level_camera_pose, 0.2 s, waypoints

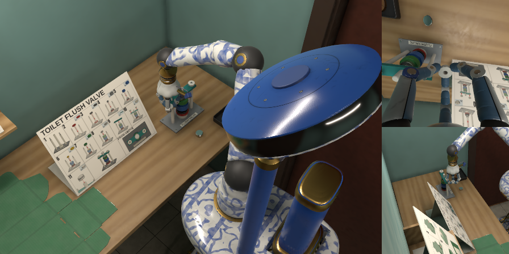R -80 1296 1146, 0 100 0, -90 0 -43, 22, tips 0 -19 146, 17 9 146, -16 9 146. Base. Camera 1472, 0 78 63, 100 0 0
R480824536500600500410500457022t500500500i500500500m500500500 B500500500

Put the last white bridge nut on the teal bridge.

R481819544501600501437501422007t500508497i490495495m508495496
